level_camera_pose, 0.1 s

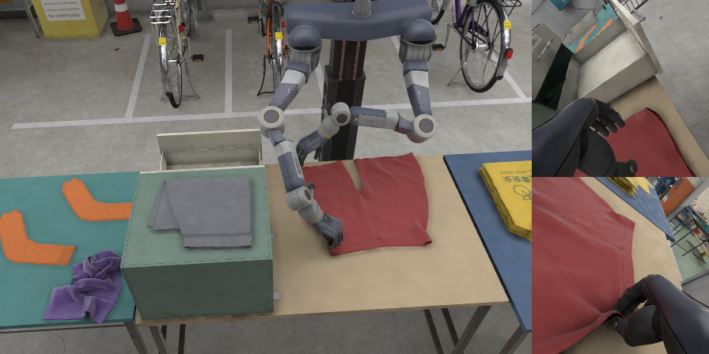R 196 1357 1033, 0 100 0, 98 0 -20, 0, tips 15 44 122, 22 58 126, 5 57 125, -13 52 121, -27 54 109. L 135 1269 1362, 1 100 0, 98 -1 21, 50, tips 15 -15 124, 21 -79 125, 3 -79 125, -13 -80 122, -28 -82 110. Base. Camera 2181, -2 71 70, 100 2 0
R549839508500600500598500480000t500500500i500500500m500500500r500500500l500500500 L534817591501600500598499521050t500500500i500500500m500500500r500500500l500500500 B500500500

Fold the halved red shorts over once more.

Rt502514494i499488496m500496498 L528821591500600500598500519051m501499500r500499500l500499500
